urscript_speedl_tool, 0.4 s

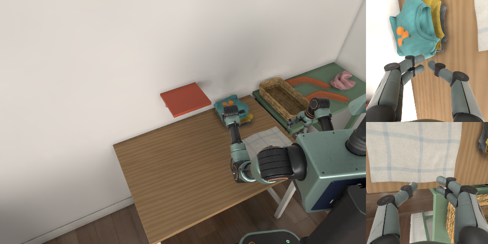R 601 1178 1004, -26 96 10, -46 -22 86, 37, tips 0 -28 146, 12 27 147, -12 27 147. L 235 1157 1092, 9 80 59, 20 56 -80, 6, tips 0 10 143, 12 -13 145, -12 -13 145. Base. Camera 1297, -2 74 68, 100 3 0

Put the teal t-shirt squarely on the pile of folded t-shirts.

speedl(in_tool([0.000, 0.000, 0.000, 0.00, 0.00, 0.00]), a=5) # right
rq_move(180) # right
set_thumb([0.000, 0.000, 0.000]) # right
set_index([0.000, 0.000, 0.000]) # right
set_middle([0.000, 0.000, 0.000]) # right
speedl(in_tool([0.000, -0.024, 0.059, -0.19, -0.01, -0.07]), a=5) # left
rq_move(229) # left
set_thumb([0.000, 0.014, 0.007]) # left
set_index([0.000, -0.004, 0.004]) # left
set_middle([0.000, -0.005, 0.005]) # left
set_base([0.000, 0.000, 0.000])
